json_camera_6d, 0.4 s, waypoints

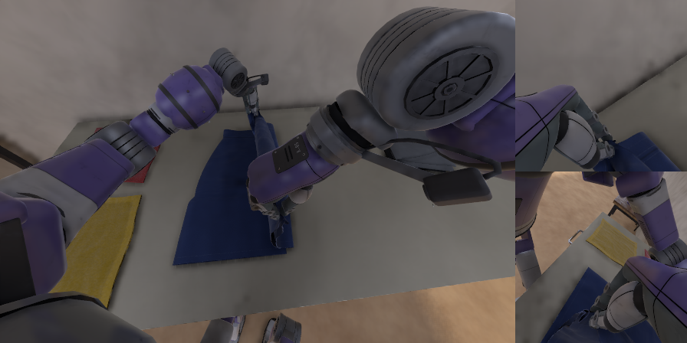R 33 63 278, 9 58 81, -99 13 1, 0, tips 15 37 126, 21 51 126, 9 54 126, -13 47 122. L -8 -217 614, 20 55 81, -7 83 -55, 0, tips 18 -35 124, 22 -50 126, 4 -45 124, -12 -47 122. Base. Head 20 54. Camera 1261, 0 -58 -81
{"right": {"position": [0.033, 0.063, 0.278], "rotation": [0.100, 0.807, -0.581, -0.991, 0.132, 0.012], "gripper": 0.000, "thumb": [0.015, 0.037, 0.126], "index": [0.021, 0.051, 0.126], "middle": [0.009, 0.054, 0.126], "ring": [-0.013, 0.047, 0.122]}, "left": {"position": [-0.008, -0.217, 0.614], "rotation": [0.977, -0.059, -0.205, -0.065, 0.833, -0.550], "gripper": 0.000, "thumb": [0.018, -0.035, 0.124], "index": [0.022, -0.050, 0.126], "middle": [0.004, -0.045, 0.124], "ring": [-0.012, -0.047, 0.122]}, "base": [0.000, 0.000, 0.000], "head": [0.352, 0.950]}

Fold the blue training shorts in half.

{"right": {"position": [0.035, 0.063, 0.279], "rotation": [0.101, 0.807, -0.581, -0.992, 0.128, 0.005], "gripper": 0.000, "thumb": [0.021, 0.084, 0.099], "index": [0.019, 0.024, 0.112], "middle": [0.005, 0.039, 0.119], "ring": [-0.012, 0.047, 0.122]}, "left": {"position": [-0.007, -0.217, 0.615], "rotation": [0.977, -0.058, -0.205, -0.066, 0.833, -0.550], "gripper": 0.000, "thumb": [0.021, -0.075, 0.103], "index": [0.018, -0.024, 0.112], "middle": [0.006, -0.035, 0.118], "ring": [-0.012, -0.047, 0.122]}, "base": [-0.013, 0.026, 0.001], "head": [0.350, 0.950]}
